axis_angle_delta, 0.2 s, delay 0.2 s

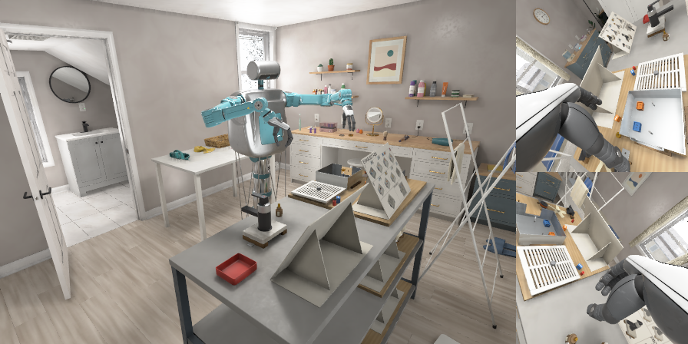R 508 -290 342, 0 0 -100, 82 57 0, 28, tips 15 25 124, 21 68 125, 4 68 125. L 507 290 341, 0 0 -100, -82 57 0, 96, tips 15 12 123, 21 -106 124, 4 -106 125. Base. Camera 1499 -1291 665, -73 61 -32, 65 76 -4

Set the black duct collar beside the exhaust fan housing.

right position: 0.0 -0.1 0.0; rotation: 0.98 -0.21 0.02 0.1; thumb: 0.0 0.0 0.0; middle: 0.0 0.1 0.0
left position: 0.0 -0.1 0.0; rotation: 0.91 -0.42 0.01 0.1
base: 0.0 4.0 -0.3
